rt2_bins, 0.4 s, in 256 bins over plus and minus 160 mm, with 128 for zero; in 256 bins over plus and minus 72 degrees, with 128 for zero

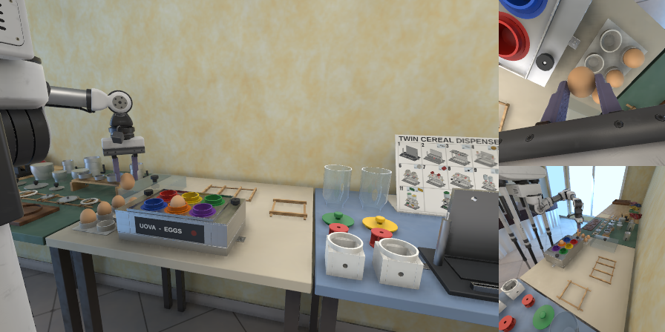R 614 104 151, 1 1 -100, -71 70 0, 38. Base. Camera -29 -446 370, 94 23 -23, 24 -97 1

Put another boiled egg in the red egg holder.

0 137 63 145 128 128 128 172 128 128 128
